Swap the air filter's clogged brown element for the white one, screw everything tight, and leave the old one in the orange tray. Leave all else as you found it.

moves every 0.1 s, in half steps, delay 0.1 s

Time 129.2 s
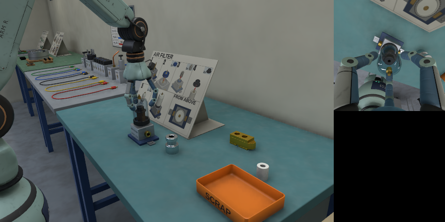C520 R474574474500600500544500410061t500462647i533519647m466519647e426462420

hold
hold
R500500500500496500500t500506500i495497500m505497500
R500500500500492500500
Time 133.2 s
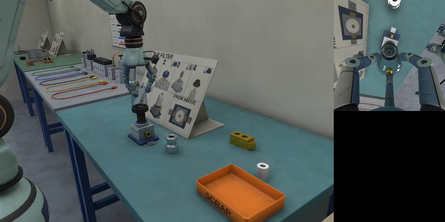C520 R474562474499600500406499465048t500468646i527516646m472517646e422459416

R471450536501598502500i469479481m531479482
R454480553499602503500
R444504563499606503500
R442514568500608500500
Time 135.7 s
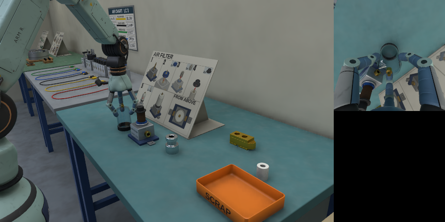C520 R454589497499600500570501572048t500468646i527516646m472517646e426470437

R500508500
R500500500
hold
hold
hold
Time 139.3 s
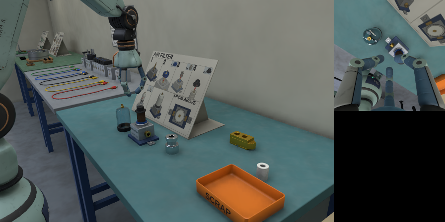C520 R467565483499600500571501430027t500478645i518511645m481511645e422460420

R531502467498598501500t500494503i508505504m493504504
R526512471500598500500
R520524478499596498500
R510530488497586499500
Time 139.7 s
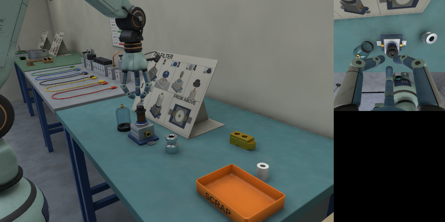C520 R473567475499600501495500400026t500479646i518510646m482510646e423460418

R502532495498574501500
R502520499500546500500
R500506500
R500500500500502500500
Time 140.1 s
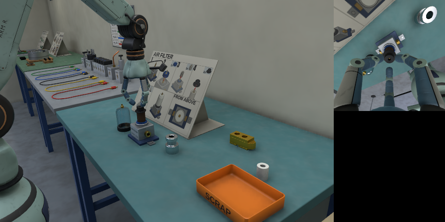C520 R474572474499600500452499412030t500477646i520512647m480511646e425462420

hold
R500500500
R500504500
R500508500
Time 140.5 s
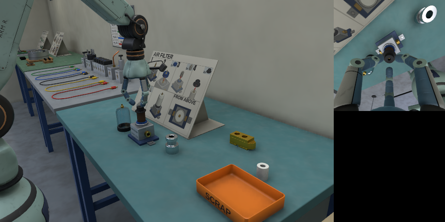C520 R474572474499600500452499413030t500477646i520512647m480511646e425462420

R500510500
R500510500
R500510500
R500510500
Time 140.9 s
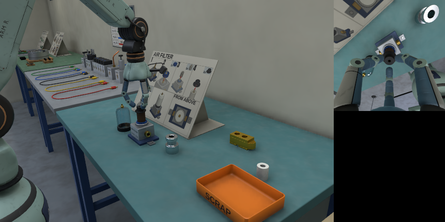C520 R474574474499600500452499412030t500477646i520512647m480511646e426462420

R500510500
R500510500
R500510500
R500510500
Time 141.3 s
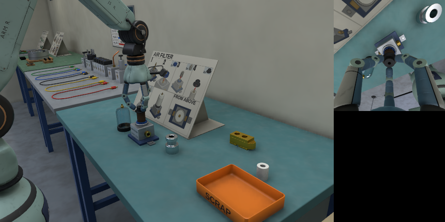C520 R474576474499600500452499412030t500477646i520512647m480511646e427463421

R500510500
R500510500
R500500500
hold
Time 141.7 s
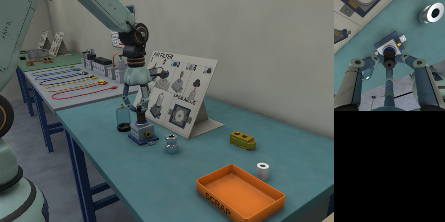C520 R474578474499600500452499412030t500477646i520512646m480511646e427463422

hold
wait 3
R500498500500498500500t500502500m499501500
R500496500500494500500t500504500
R500494500500484500500
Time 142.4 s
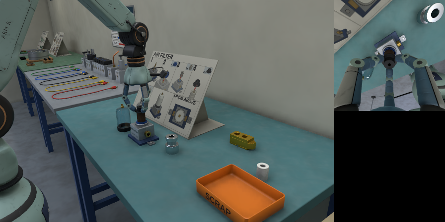C520 R474577474499600500452499412030t500477646i520512647m480511646e427463422

R500494500500468500500t500504500
R500496500502438499500t500504500
R500498500502408499500t500503498i495497498m504497498
R500500500500396500500t500508496i488493495m511493495
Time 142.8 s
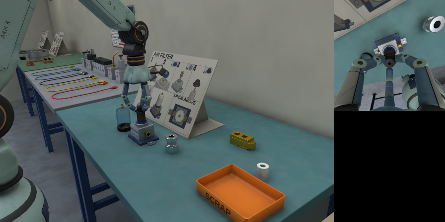C520 R474576474499600500478500402029t500481647i520512647m479512646e427463421

R500500500499396498500t500513493i482489490m518490491
R499500498500394500500t500514493m516491492
R499498498500392500500i486490492m516493492
R499498498500394500500
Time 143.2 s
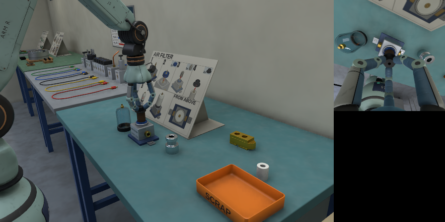C520 R474576474500600500546500411020t500482645i515510645m483508644e427463421

R500500500500394500500m515494493
R502500499500394500500
R502498499502394499500
R502498499502392499500
